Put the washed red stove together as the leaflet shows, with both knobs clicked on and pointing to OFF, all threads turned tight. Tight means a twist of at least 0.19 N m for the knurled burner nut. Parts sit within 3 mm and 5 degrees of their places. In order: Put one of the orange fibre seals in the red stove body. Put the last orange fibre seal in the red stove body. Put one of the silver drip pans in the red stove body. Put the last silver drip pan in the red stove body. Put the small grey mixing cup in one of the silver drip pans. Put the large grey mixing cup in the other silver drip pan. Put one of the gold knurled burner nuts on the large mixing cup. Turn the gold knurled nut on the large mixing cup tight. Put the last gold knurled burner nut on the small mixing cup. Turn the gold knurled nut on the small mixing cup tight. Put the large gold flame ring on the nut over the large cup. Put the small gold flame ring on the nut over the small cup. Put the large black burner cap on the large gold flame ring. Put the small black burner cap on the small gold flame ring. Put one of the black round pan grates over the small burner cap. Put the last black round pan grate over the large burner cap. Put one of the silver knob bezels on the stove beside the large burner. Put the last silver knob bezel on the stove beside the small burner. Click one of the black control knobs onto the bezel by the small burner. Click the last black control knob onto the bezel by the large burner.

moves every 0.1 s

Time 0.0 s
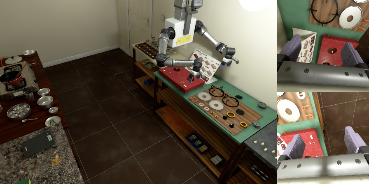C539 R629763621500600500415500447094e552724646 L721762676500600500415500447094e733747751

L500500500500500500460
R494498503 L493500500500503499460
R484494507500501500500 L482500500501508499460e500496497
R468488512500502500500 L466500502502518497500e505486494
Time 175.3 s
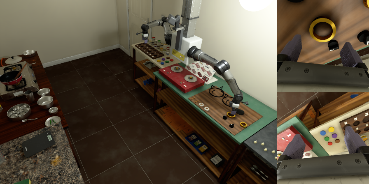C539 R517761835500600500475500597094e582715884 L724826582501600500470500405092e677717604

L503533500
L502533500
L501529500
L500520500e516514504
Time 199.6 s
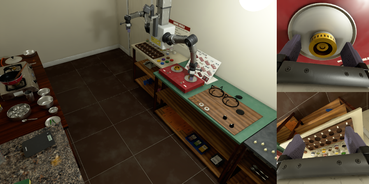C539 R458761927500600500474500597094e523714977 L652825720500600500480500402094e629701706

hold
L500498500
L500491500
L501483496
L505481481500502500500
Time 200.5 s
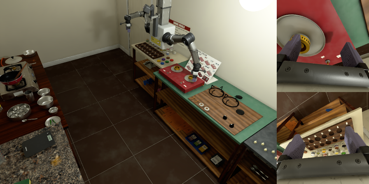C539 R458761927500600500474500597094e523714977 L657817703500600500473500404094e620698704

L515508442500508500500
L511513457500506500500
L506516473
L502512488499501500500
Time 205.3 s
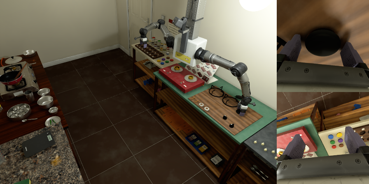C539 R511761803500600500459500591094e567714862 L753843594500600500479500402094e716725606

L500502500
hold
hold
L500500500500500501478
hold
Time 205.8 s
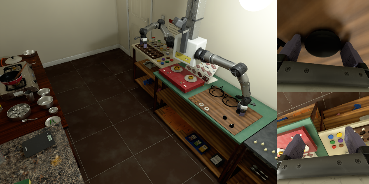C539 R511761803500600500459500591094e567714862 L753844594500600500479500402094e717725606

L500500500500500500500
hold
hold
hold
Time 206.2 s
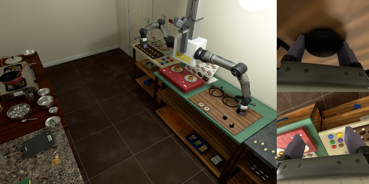C539 R511761803500600500459500591094e567714862 L753844594500600500479500402077e717725606

L500498500
L500492500500500500494
L500482500
L498469504
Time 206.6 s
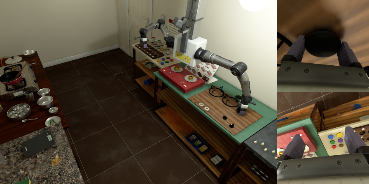C539 R511761803500600500459500591094e567714862 L753839594500600500479500402077e715723605

L496460510
L490459523
L484462536
L480470546
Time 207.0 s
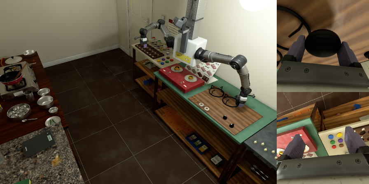C539 R511761802500600500459500591094e567714862 L748822605500600499479499402077e709706606

L478477550
L478482551
L479484547501501501500
L483488537
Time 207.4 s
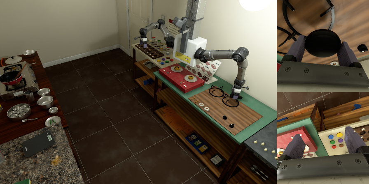C539 R511761803500600500459500591094e567714862 L740815623500600499479499402077e712693614

L489492525e508488513
L494496513
hold
hold
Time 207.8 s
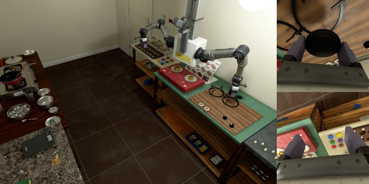C539 R511761803500600500459500591094e567714862 L737813630499600500478500402077e714689618

hold
B500498500
B499494499
B498488498
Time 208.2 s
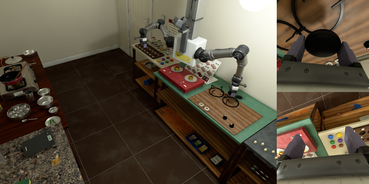C539 R511761804500600500459500591094e567714863 L736813630499600500478500402077e714689618

B497482498
B496476497
B495469496
B494463495
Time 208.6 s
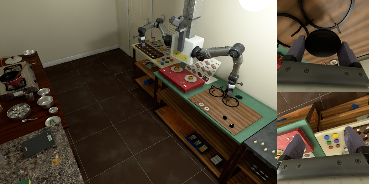C539 R506761814500600500460500592094e563714872 L729813639499600500477500403077e708689626

B493458495
B493453494
B493448493
B492443492
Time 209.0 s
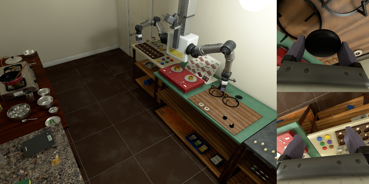C539 R496761834500600500462500592094e555714889 L716813654499600500475500403077e695689641

B491439492
B492435492
B492432491
B491430491
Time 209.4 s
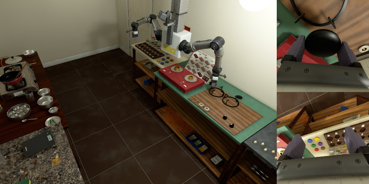C539 R483761861500600500464500593094e544714914 L698813676499600500473500404077e678689662

B492428490
B493426490
B493424490
B493424491
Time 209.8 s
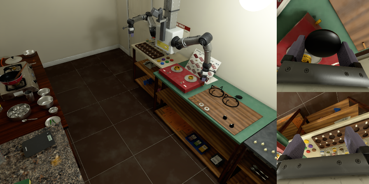C539 R468761891500600500467500594094e531714942 L679813700499600500470500405077e658689687

B493424491
B494425490
B495426490
B496427490
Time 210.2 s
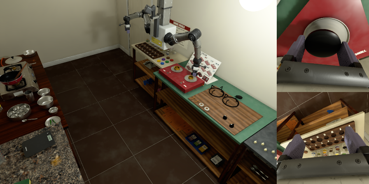C539 R454761921500600500469500595094e518714971 L659813724499600500467500405077e638689712

B497430491
B497433491
B497436492
B498439492
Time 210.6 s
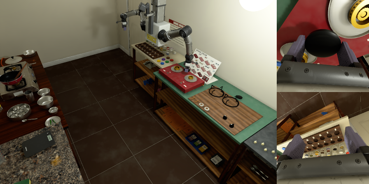C539 R442761948500600500472500596094e507714997 L641813746499600500465500406077e619689735

B498444493
B499449493
B500454494
B499459495
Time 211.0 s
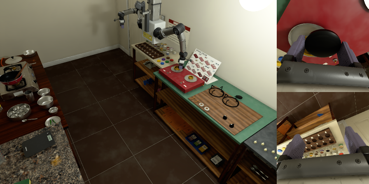C539 R432761968500600500474500596094e498714999 L627813762499600500463500407077e605689752

B499464496
B500470496
B500477497
B500483498
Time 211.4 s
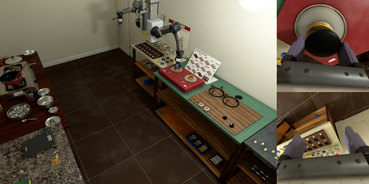C539 R426761980500600500475500597094e492714999 L620813772499600500462500407077e597689763

B500489499
hold
hold
hold
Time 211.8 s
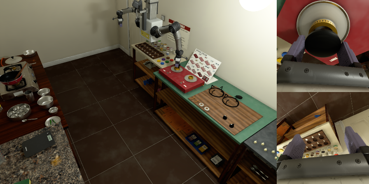C539 R426761981500600500475500597094e491714999 L619813773499600500462500407077e595689765

hold
hold
L500507501
L500513500
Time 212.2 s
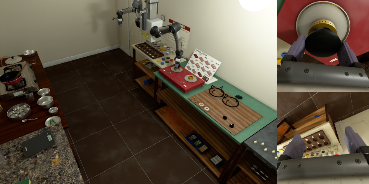C539 R426761981500600500475500597094e491714999 L619815773499600500462500407077e596690765

L500516500
L500515500
L500512499
L500508499
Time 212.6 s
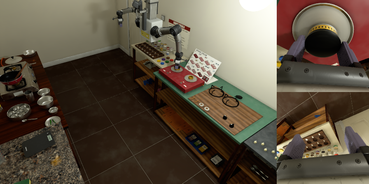C539 R426761981500600500475500597094e491714999 L619821773499600500462500407077e599696763

L500504500
hold
hold
L500501500500500500510
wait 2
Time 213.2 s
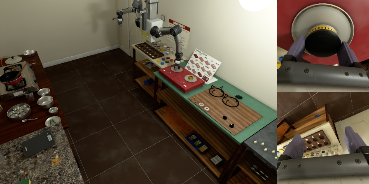C539 R426761981500600500475500597094e491714999 L619822773500600500462500407077e599697762

hold
hold
hold
L500498500
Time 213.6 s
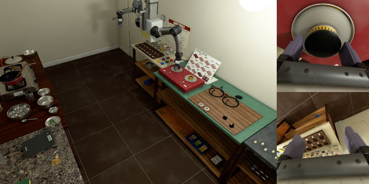C539 R426761981500600500475500597094e491714999 L619822773500600500462500407087e599697762

L501491499
L503484496
L512483483500499500500e484490497
L522485469500497500500e475501488
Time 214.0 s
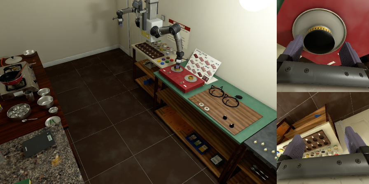C539 R426761981500600500475500597094e491714999 L621817770500600500463500407087e596693763

L529491458500495500500e475513483
L533497453500494500500e485522484
L535500452500493500500
L534501452500493500500
